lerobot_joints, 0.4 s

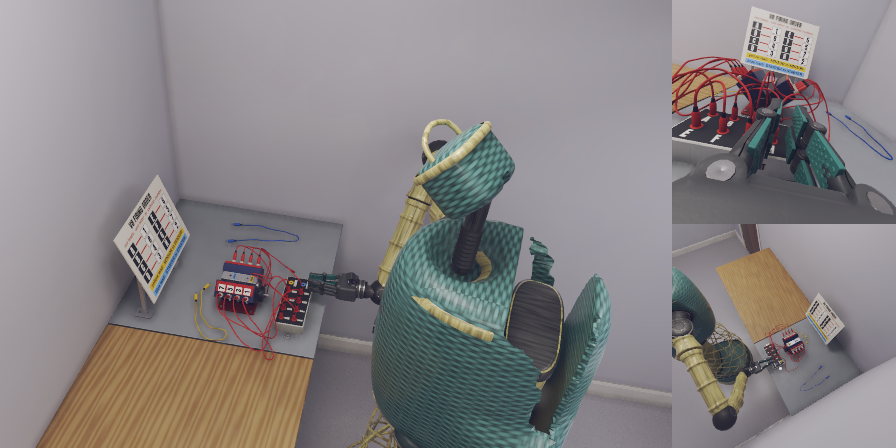R joints 70 74 37 122 -77 76 143, 496 -385 94, 98 20 -3, 20 -98 -5, 16. Torso joints 821. Base. Camera 56 934 1534, 21 -73 -65, -94 -34 8
{"j1.pos": 69.6, "j2.pos": 74.4, "j3.pos": 37.4, "j4.pos": 122.0, "j5.pos": -76.9, "j6.pos": 75.6, "j7.pos": 143.5, "grip.pos": 15, "t1.pos": 821.3, "forward.pos": 0.0, "left.pos": 0.0, "turn_left.pos": 0.0}

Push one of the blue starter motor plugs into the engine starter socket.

{"j1.pos": 79.5, "j2.pos": 91.5, "j3.pos": 37.9, "j4.pos": 129.4, "j5.pos": -73.9, "j6.pos": 52.1, "j7.pos": 158.3, "grip.pos": 17, "t1.pos": 821.2, "forward.pos": 0.0, "left.pos": 0.0, "turn_left.pos": 0.0}
